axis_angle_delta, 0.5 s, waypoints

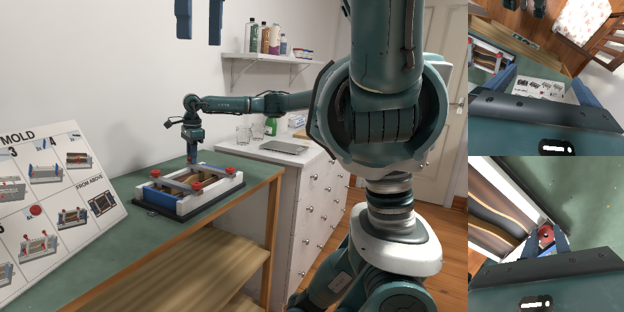R 581 -249 926, 0 0 -100, 70 -71 0, 29. L 332 251 1309, 0 0 -100, 0 100 0, 110. Base. Camera 125 728 1262, 28 -92 -28, -95 -30 4

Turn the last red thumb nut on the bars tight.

right position: 0.2 0.1 0.1; rotation: 0.00 0.00 -1.00 65.3; gripper: 1.9
left position: 0.0 0.0 0.0
base: 0.0 0.0 0.0
